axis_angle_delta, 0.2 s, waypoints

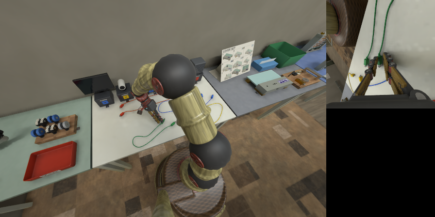R 402 119 30, -40 -39 -83, 59 58 -56, 19. Base. Camera 44 178 744, 53 -12 -84, -22 -98 0

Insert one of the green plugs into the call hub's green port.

position: -0.1 -0.1 -0.4; rotation: 0.56 -0.73 0.39 0.2
base: 0.0 0.0 0.0
